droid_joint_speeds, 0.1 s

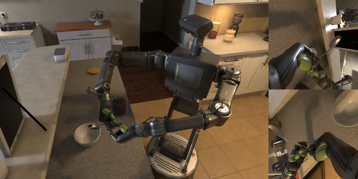R joints 95 61 -102 91 -52 31 -86, 601 -201 1116, 27 96 -6, 56 -20 -81, 0, tips 15 38 123, 25 49 125, 6 49 123, -10 41 57, -21 41 52. L joints 85 2 -84 49 -56 35 -101, 631 -194 1141, -17 -99 -1, -73 12 68, 1, tips 16 -37 124, 24 -54 126, 7 -52 125, -10 -43 56, -22 -41 51. Torso joints 473. Camera 1005 161 1727, -69 -42 -60, -52 85 0

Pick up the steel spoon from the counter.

[0.00, 0.00, 0.00, 0.00, 0.00, 0.00, 0.00, 1.00, 0.000, 0.000, 0.000, 0.000, 0.000, 0.000, 0.000, 0.000, 0.000, 0.000, 0.000, 0.000, 0.000, 0.000, 0.000, 0.00, 0.00, 0.00, 0.00, 0.00, 0.00, 0.00, 0.81, 0.002, 0.068, 0.000, 0.001, -0.098, 0.000, 0.000, -0.093, 0.002, 0.002, 0.008, 0.020, -0.005, 0.006, 0.016, 0.000]
